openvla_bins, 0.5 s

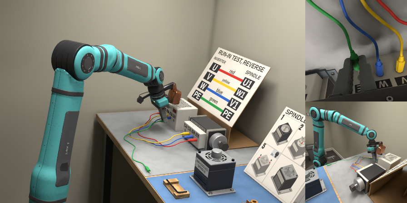R 55 84 1947, 24 87 42, -38 -32 87, 11. Camera 1538, 8 -95 -31

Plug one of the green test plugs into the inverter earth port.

142 128 134 128 129 129 0
